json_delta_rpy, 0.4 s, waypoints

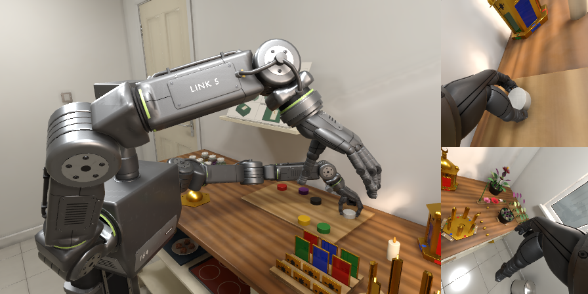R 567 -107 1299, 0 0 -100, 100 0 0, 81, tips 13 -10 103, 18 89 104, 3 90 105, -11 90 102, -24 88 86. L 621 576 884, 0 1 -100, -99 -16 0, 41, tips 13 -11 105, 20 -66 106, 5 -65 106, -8 -34 55, -18 -33 50. Base. Camera 572 -556 1491, -38 88 -29, 92 39 -5

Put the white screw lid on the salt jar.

{"right": {"position": {"x": 0.1, "y": 0.2, "z": -0.1}}, "left": {"position": {"x": -8.4, "y": 3.7, "z": 14.5}, "rotation": {"roll": -0.1, "pitch": 0.1, "yaw": 1.5}, "grip": 0.33, "thumb": {"thumb_x": 1.0, "thumb_y": -12.0, "thumb_z": -1.9}, "index": {"index_x": -0.9, "index_y": 2.6, "index_z": -1.1}, "middle": {"middle_x": 0.0, "middle_y": 3.5, "middle_z": -1.8}, "ring": {"ring_x": 0.0, "ring_y": 0.0, "ring_z": -3.0}, "little": {"little_x": 1.0, "little_y": 0.0, "little_z": -2.2}}, "base": {"forward": -0.1, "left": 0.0, "turn_left": 0.0}}
